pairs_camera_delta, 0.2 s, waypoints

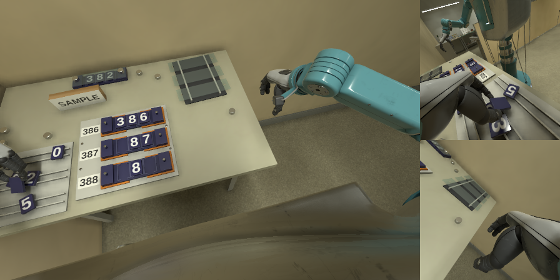R 181 -119 583, 0 47 88, -26 -85 46, 66, tips 15 6 125, 21 87 125, 4 87 125. L -523 100 516, 2 77 64, -100 5 -2, 17, tips 16 -24 124, 15 -67 126, 7 -44 68. Base. Camera 556, 0 -47 -88

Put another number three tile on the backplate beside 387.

R: position x=+0 y=+0 z=-1 grip=+1 thumb thumb_x=+0 thumb_y=+0 thumb_z=+0 index index_x=+0 index_y=+1 index_z=+0 middle middle_x=+0 middle_y=+0 middle_z=+0 | L: position x=+10 y=-54 z=+6 rotation rx=+19.3 ry=-4.5 rz=-3.8 grip=-15 thumb thumb_x=+0 thumb_y=-5 thumb_z=-1 index index_x=+1 index_y=+6 index_z=-1 middle middle_x=+0 middle_y=+0 middle_z=+0 | base forward=+0 left=+0 turn_left=+0.0
